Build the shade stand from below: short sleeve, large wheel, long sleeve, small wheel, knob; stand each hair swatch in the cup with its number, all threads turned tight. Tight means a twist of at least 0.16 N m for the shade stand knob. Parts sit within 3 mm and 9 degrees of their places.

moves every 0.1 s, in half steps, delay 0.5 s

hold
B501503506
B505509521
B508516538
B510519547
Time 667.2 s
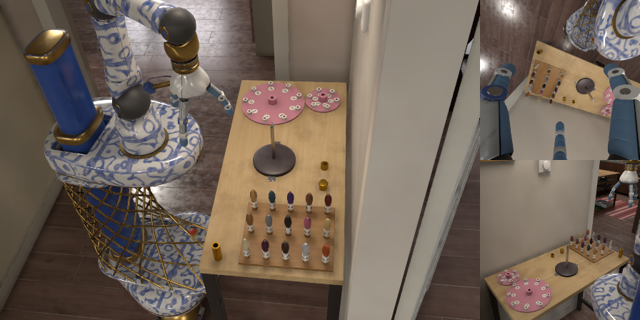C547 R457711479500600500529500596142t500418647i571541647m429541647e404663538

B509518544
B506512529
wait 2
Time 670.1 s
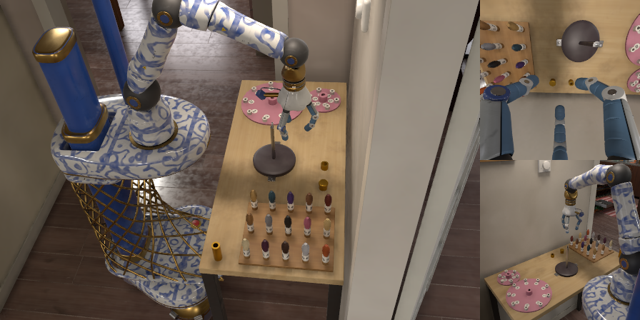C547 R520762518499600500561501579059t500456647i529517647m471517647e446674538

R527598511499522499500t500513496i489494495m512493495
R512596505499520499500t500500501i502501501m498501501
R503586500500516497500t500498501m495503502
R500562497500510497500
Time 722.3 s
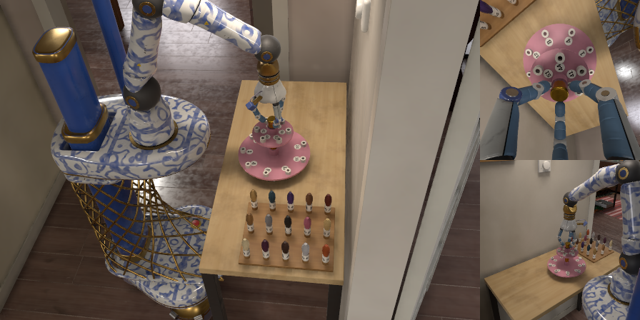C547 R502770538500600500455500590037t500473647i523513647m477513647e432667543

Rt500502499i497498498m501500499
Rt500509496i489493494m508495495
Rt500514495i482489491m514492492
R500500500500504500500t500514494i482489490m515491492
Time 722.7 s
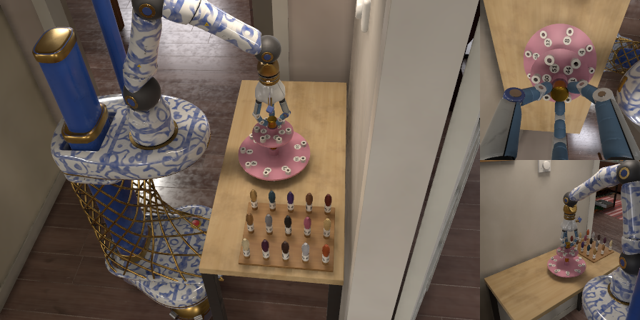C547 R502770538500600500413500550029t500477647i519511647m481511647e432668542

R500500500501526501500t500513495i483490491
R500500500501552501500
R500500500500580500500
R500500500500598500500
R500500500501606501500t500514494i481488490m517491491
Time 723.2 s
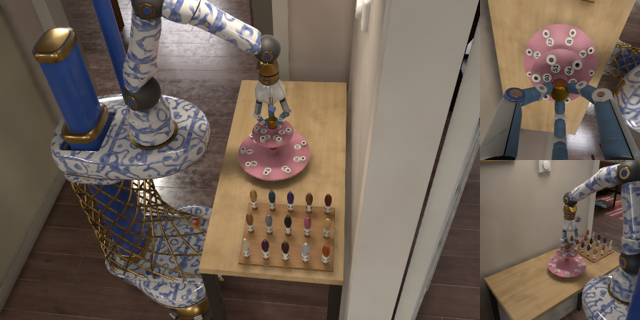C547 R502771538500600500412500547025t500479646i518511647m483510646e432668542

R500500500501608501500t500516493i479487488m519490490
R499500501500606500500t500518492i477486486m520488488
R499500501500606500500
R499500501501608501500
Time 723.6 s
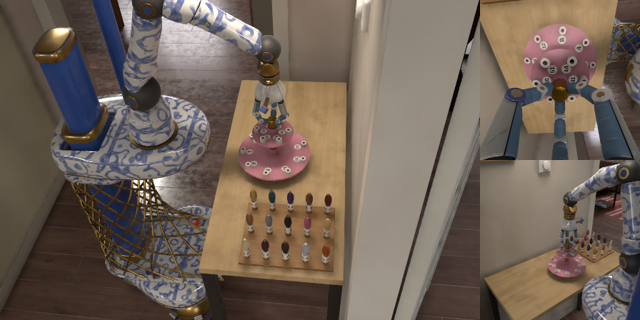C547 R503771538500600500433500575024t500479646i517511647m483509646e432668542

R500498500501608501500i478487487m521489488
R499498501500608500500
R499500501500608500500
R499500501501608499500
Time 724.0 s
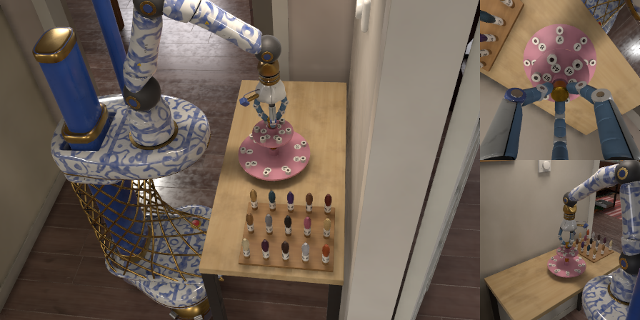C547 R503771538500600500504500600024t500479646i517510647m483509646e432667544

R499500501503606500500
R499498501501608501500
R499500501501608501500
R499500501500608500500
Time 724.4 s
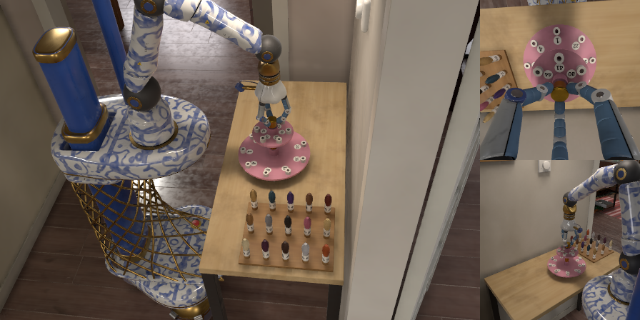C547 R503771538500600499573501568024t500480646i517510647m483509646e433667546

R499498501500608500500t500517492i478485486m521488488
R500498503500608500500
R500500503500608500500
R499500501501606499500
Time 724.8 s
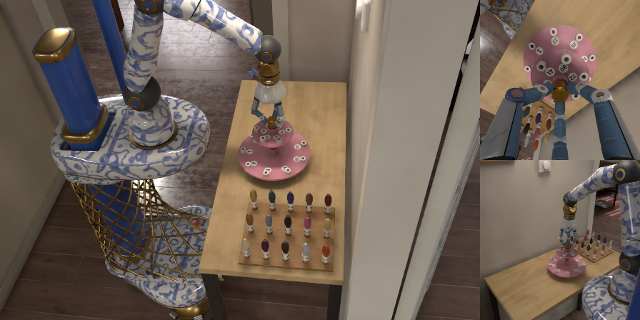C547 R503771538500600500600500497024t500480646i517511647m483510646e433667547

R500498500501606499500
R500498500500608500500
R501500501500608500500
R500500503500608500500
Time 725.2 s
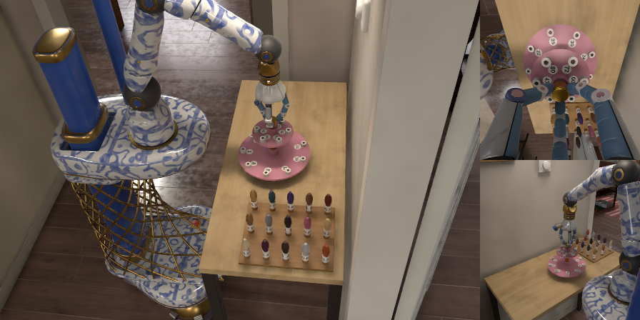C547 R502771538499600500568500427024t500480646i517511647m483510646e433667548

R499498501500608500500
R500498500500608500500
R500498500500604500500t500513494i482489490m516490491
R500498500500590500500t500504498i494496497m505496497
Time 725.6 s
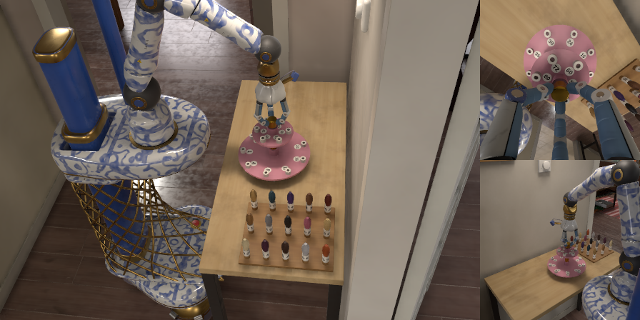C547 R502771538500600500497500400024t500480646i517510647m483510646e433667550

R500498500500570500500t500499500i500501500m499500500
R500500500500540500500t500499500i501501500m499501500
R500500500t500499500i501501500m499501500
Rt500498500i501501500m498501500
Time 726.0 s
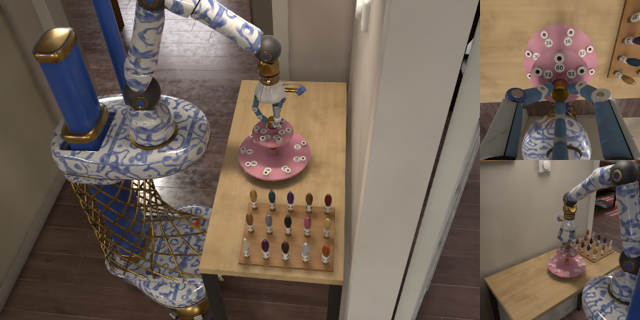C547 R502771538500600500427500431024t500480646i517510647m484510646e434667551

Rt500495500i504503500m496502500
Ri504502499
Rt500498500i502501499m497501500
R500500500500498500500
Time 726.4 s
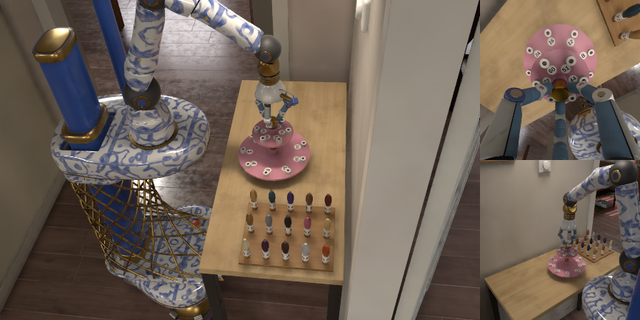C547 R502771538500600500403500475028t500478647i519511647m482511647e434668552

R500500500500494500500
R500500500500482500500
R500500500500460500500
R500500500500436500500
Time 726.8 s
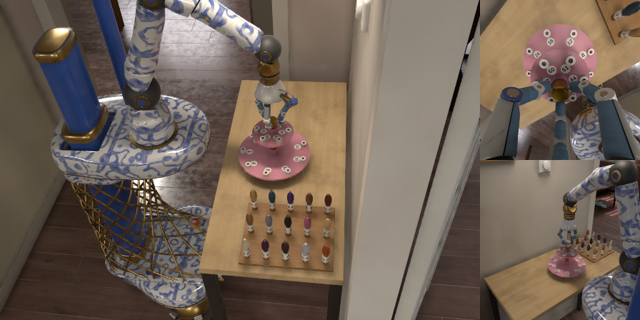C547 R502771538500600500403500476035t500474647i522513647m479513647e434668552

R500500500500414500500
R500500500500400500500
R500500500500396500500
R500498500500394500500
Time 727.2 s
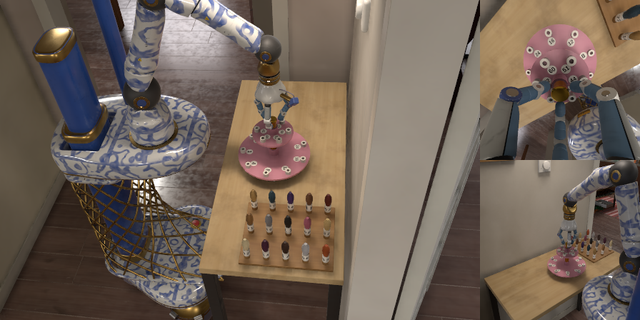C547 R502771538500600500405500470037t500474647i523513647m478513647e434668552

R500498500500394500500
R500500500500394500500
R500500500500394500500
R500500500500394500500
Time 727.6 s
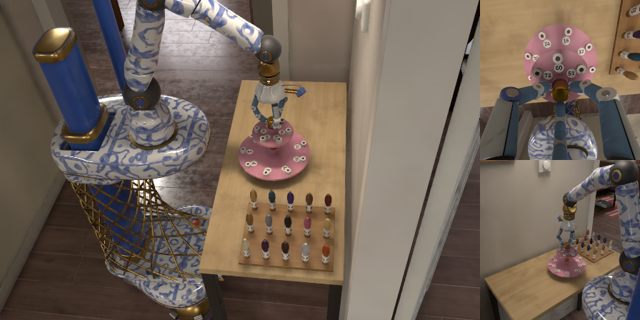C547 R502771538500600500437500423037t500474647i523513647m477513647e434668551

R500500500500394500500
R500500500500394500500
R500500500500394500500
R500500500500394500500
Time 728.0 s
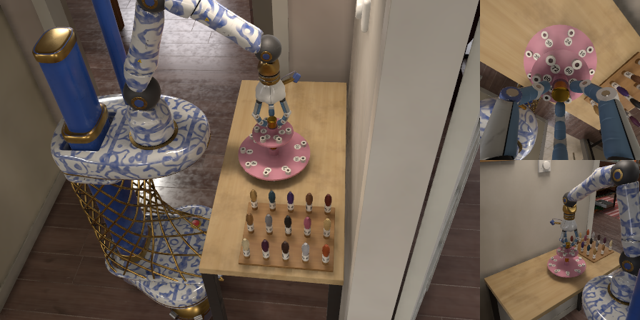C547 R503771538500600500509500400037t500474647i523513647m477513647e433667550

R500500500500394500500
R501498499500394500500
R500498500500394500500
R500500500500394500500
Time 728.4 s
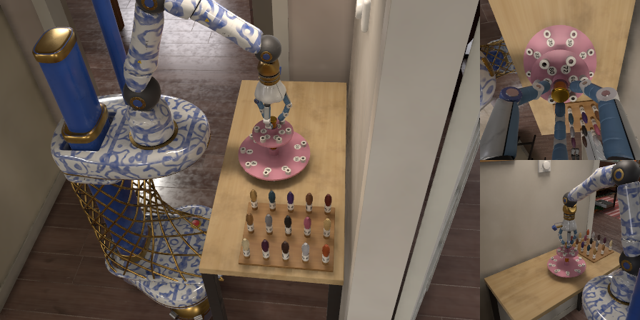C547 R503771538500600500576500435037t500474647i523513647m477513647e433667548

R500500500500394500500
R500500500499394499500
R500500500499394499500
R499500499500394500500
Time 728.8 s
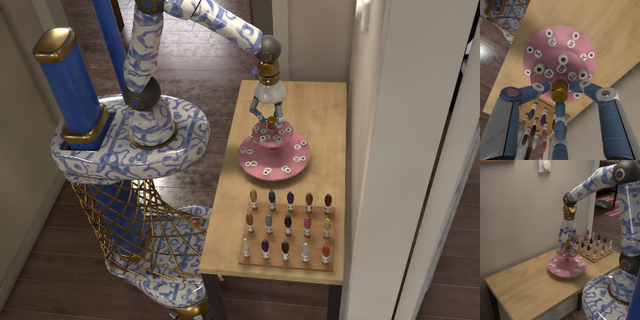C547 R503771538500600500600500506037t500474647i523513647m477513647e433667547

R500500500500394500500
R500498500499394499500
R500498500499394499500e496500486
R500500500500394500500
